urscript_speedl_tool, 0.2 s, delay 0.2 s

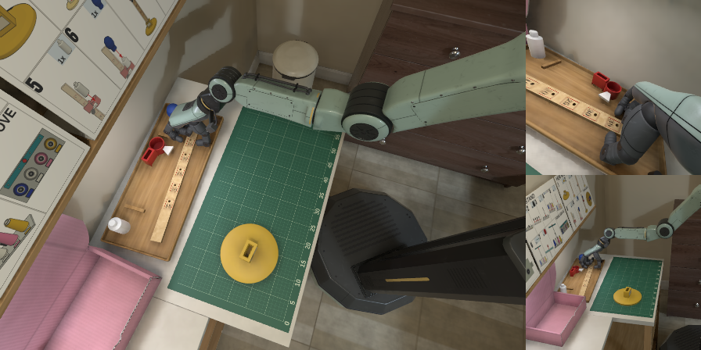R -234 803 410, -6 97 -25, -98 0 22, 24, tips 22 27 128, 22 86 131, 8 53 90, -14 48 80. Base. Camera 810, -1 94 35, 100 1 0

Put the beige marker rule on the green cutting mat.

speedl(in_tool([0.001, -0.004, 0.010, 0.02, 0.02, 0.00]), a=5)
rq_move(202)
set_thumb([0.000, 0.000, 0.000])
set_index([0.000, 0.000, 0.000])
set_middle([0.000, 0.000, 0.000])
set_ring([0.000, 0.000, 0.000])
set_base([0.000, 0.000, 0.00])
